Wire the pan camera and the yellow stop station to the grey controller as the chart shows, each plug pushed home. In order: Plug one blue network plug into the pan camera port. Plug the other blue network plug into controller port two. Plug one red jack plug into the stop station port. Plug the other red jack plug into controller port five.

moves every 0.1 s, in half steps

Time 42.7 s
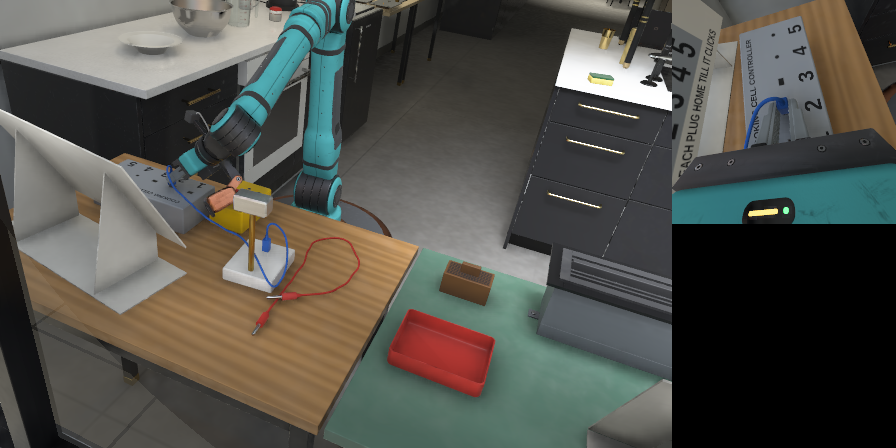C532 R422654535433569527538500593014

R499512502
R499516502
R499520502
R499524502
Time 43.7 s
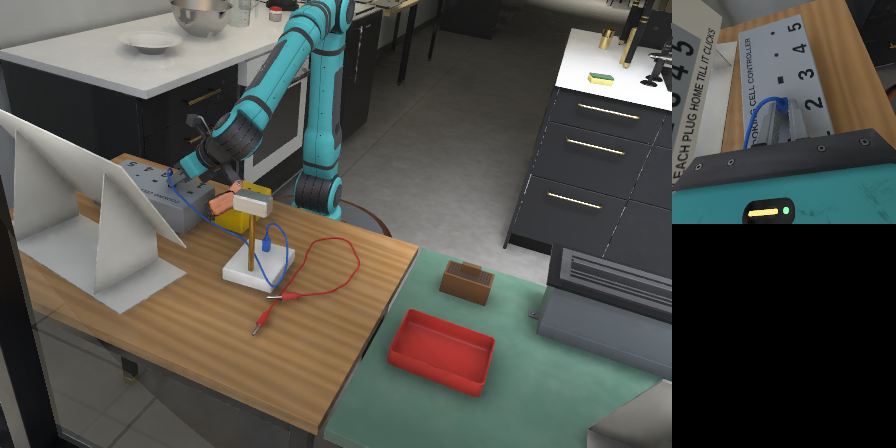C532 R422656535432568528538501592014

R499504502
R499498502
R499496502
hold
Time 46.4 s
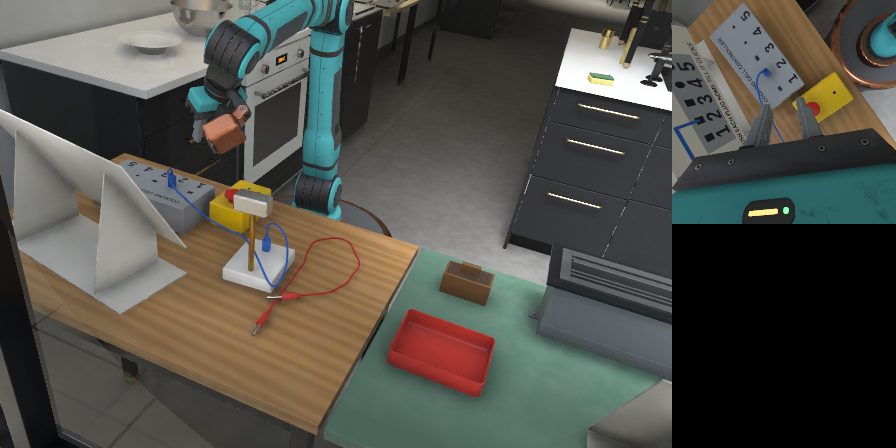C532 R446620525474592530577501564034

R619462418468574479500
R621476412469574484500
R619488410468574487500
R618500407467574491500
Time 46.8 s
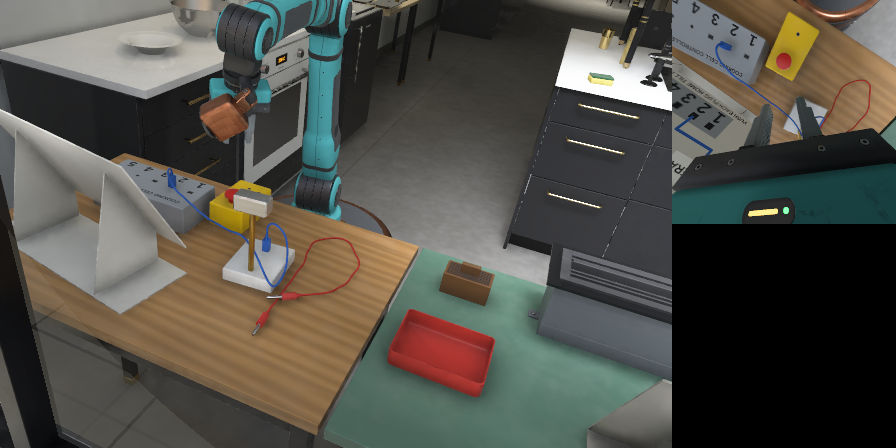C532 R465615510493598520597501526034

R616510407464574495500
R612518406463574499500
R608526406464574503500
R601538409464576505500
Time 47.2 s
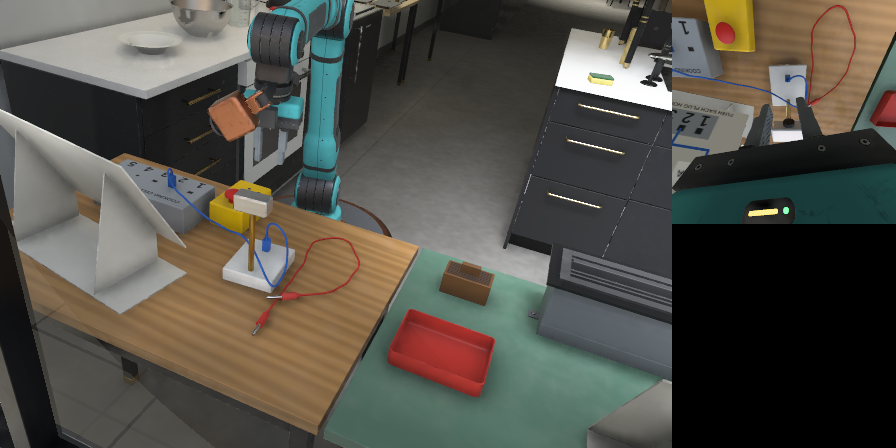C532 R483618494499600501599502484034

R596548410464574509500
R589560414465574514500
R582570418466572518500
R569582425467572522500
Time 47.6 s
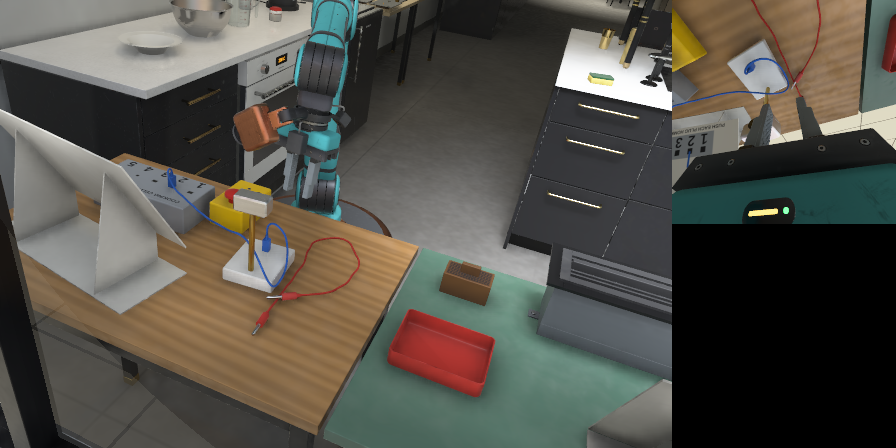C532 R496625481490599486585502448034

R559594433468570527500
R546604444469566531500
R533614455472560534500
R516618471477554533500
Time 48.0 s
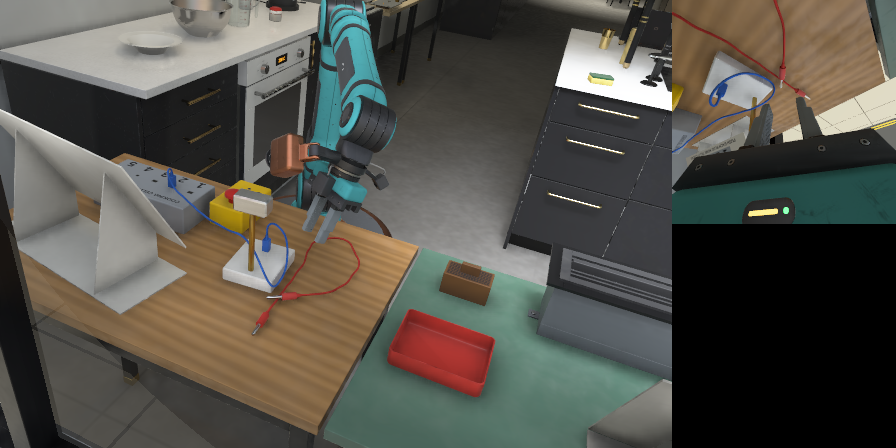C532 R506642469467592478558501418034

R501614482481546532500
R491598494487534526500
R488578497491522518500
R487550501495512511500
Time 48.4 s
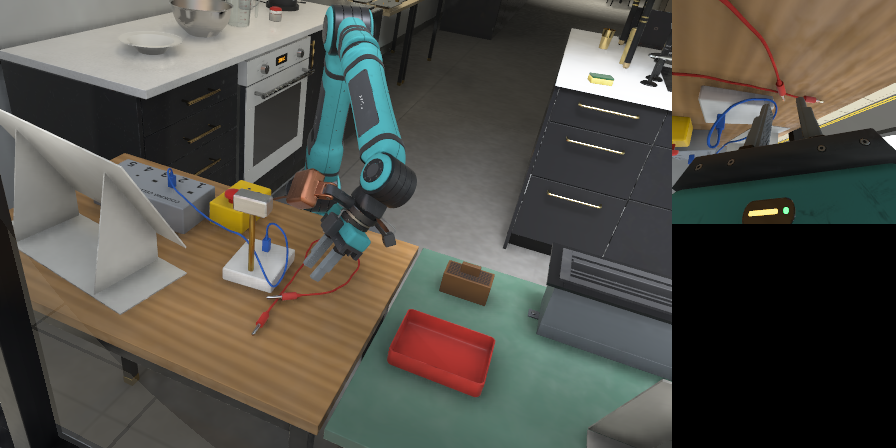C532 R506660466446582480535501406034

R491528502
R495512503
hold
hold
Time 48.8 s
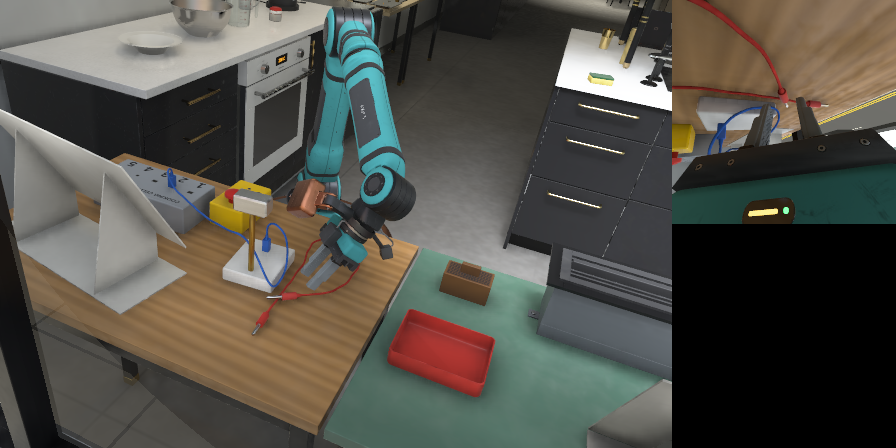C532 R505666466442580481531500405034

hold
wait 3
R494500500499500504500
R488504497496500507500
R477512494494500515500
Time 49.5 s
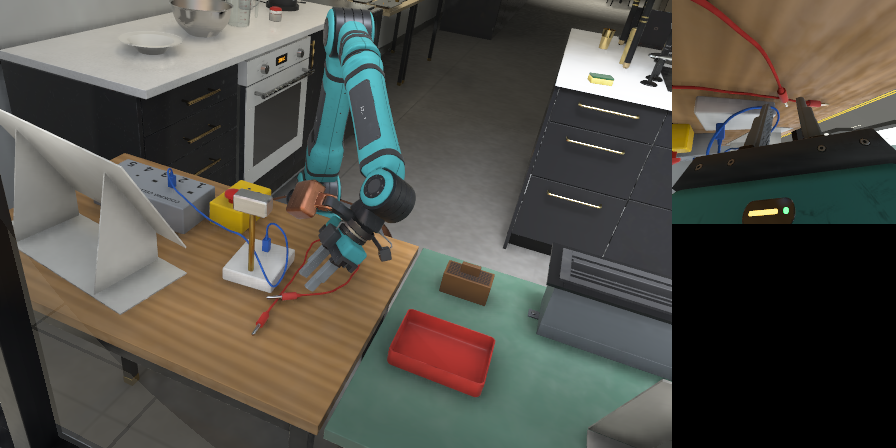C532 R504667466441578481531500405034

R467518493492500523500
R461526492491500527500
R463530492491500527500
R470528494492500521500
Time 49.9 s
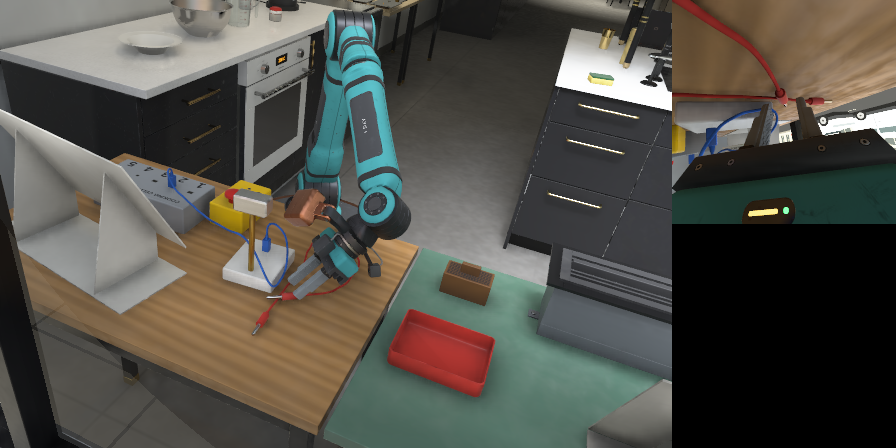C532 R498671464430568477531500405034

R480524497494498513500
R489518501
R496512501
R498506501499500502500
